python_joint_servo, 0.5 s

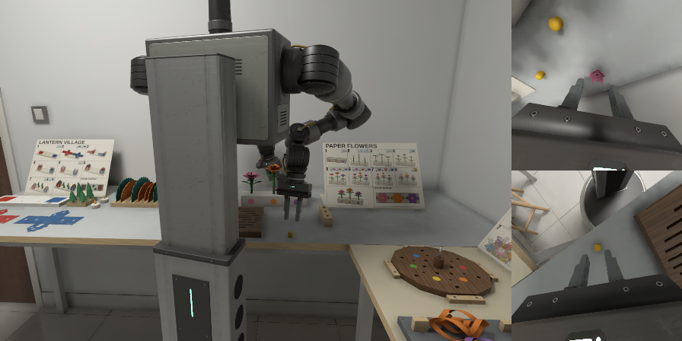R joints 74 17 -128 135 -61 -30 28, 204 -176 71, -21 2 -98, 11 99 0, 29. L joints 79 -4 -123 51 -40 0 -57, 661 11 66, 30 -17 -94, 50 87 0, 46. Torso joints 853. Base. Camera -741 -369 474, 92 32 -24, 32 -95 -1
right.servo_j([1.291, 0.295, -2.243, 2.359, -1.069, -0.531, 0.486])
right.gripper.move(0.029)
left.servo_j([1.384, -0.070, -2.153, 0.899, -0.703, -0.006, -0.989])
left.gripper.move(0.046)
torso.move(0.853)
base.move(0.000, 0.000, 0.000)

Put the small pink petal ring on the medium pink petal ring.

right.servo_j([1.291, 0.293, -2.243, 2.360, -1.070, -0.531, 0.488])
left.servo_j([1.263, -0.192, -2.222, 0.568, -0.655, 0.134, -1.076])
left.gripper.move(0.038)
